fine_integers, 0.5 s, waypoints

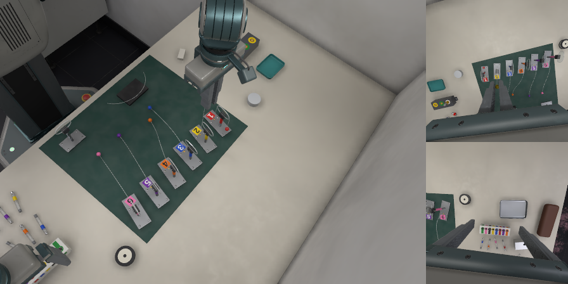R 669 -272 150, 0 0 -100, 0 -100 0, 128. L 631 252 215, 0 0 -100, 1 -100 0, 11. Camera 880 -82 869, -23 36 -90, 72 69 9
66923,-27230,14955,31409,-8,-22,12800,63076,25224,21459,31378,80,-43,1130

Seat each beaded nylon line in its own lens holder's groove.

66943,-27241,14942,31411,-10,-7,12800,69938,24150,19107,31364,89,34,1032
